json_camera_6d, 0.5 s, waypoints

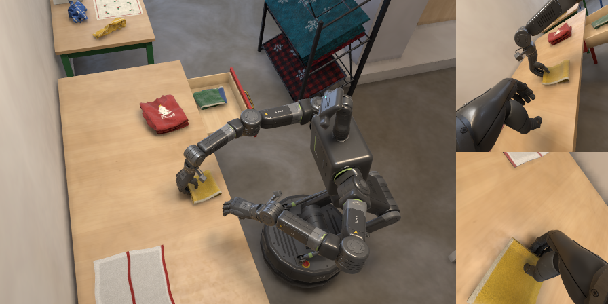R -161 166 1856, 30 44 84, -85 53 3, 19, tips 15 30 124, 21 64 125, 4 64 125, -13 64 122, -28 66 110. L 31 245 1659, -26 49 83, 81 58 -9, 40, tips 15 -20 124, 21 -74 125, 4 -74 125, -13 -75 122, -28 -76 109. Base. Camera 2383, 6 -62 -78
{"right": {"position": [-0.161, 0.166, 1.856], "rotation": [0.437, 0.723, -0.535, -0.847, 0.531, 0.027], "gripper": 0.019, "thumb": [0.015, 0.030, 0.124], "index": [0.021, 0.064, 0.125], "middle": [0.004, 0.064, 0.125], "ring": [-0.013, 0.064, 0.122], "little": [-0.028, 0.066, 0.110]}, "left": {"position": [0.031, 0.245, 1.659], "rotation": [0.530, -0.647, 0.548, 0.806, 0.585, -0.090], "gripper": 0.040, "thumb": [0.015, -0.020, 0.124], "index": [0.021, -0.074, 0.125], "middle": [0.004, -0.074, 0.125], "ring": [-0.013, -0.075, 0.122], "little": [-0.028, -0.076, 0.109]}, "base": [0.000, 0.000, 0.000]}

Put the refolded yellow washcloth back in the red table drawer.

{"right": {"position": [-0.168, 0.167, 1.850], "rotation": [0.437, 0.721, -0.538, -0.856, 0.516, -0.003], "gripper": 0.036, "thumb": [0.015, 0.021, 0.124], "index": [0.021, 0.072, 0.125], "middle": [0.004, 0.072, 0.125], "ring": [-0.013, 0.072, 0.122], "little": [-0.028, 0.074, 0.110]}, "left": {"position": [0.031, 0.245, 1.659], "rotation": [0.530, -0.647, 0.548, 0.806, 0.585, -0.090], "gripper": 0.040, "thumb": [0.015, -0.019, 0.124], "index": [0.021, -0.074, 0.125], "middle": [0.004, -0.075, 0.125], "ring": [-0.013, -0.075, 0.122], "little": [-0.028, -0.077, 0.109]}, "base": [0.000, 0.000, 0.000]}
